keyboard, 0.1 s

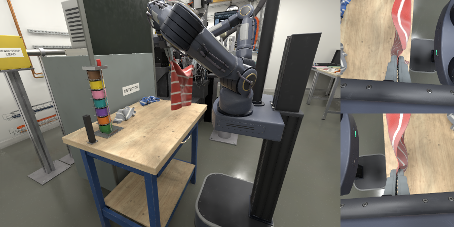R 163 109 1145, -26 81 -53, -89 0 45, 2. L 1 32 866, 22 87 45, 90 0 -44, 2. Base. Camera 1247, -1 37 93, 100 3 0

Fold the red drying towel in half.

R> d2 r8 w7 i3 l2 x2 L> d1 f10 s8 k2 j1 x2
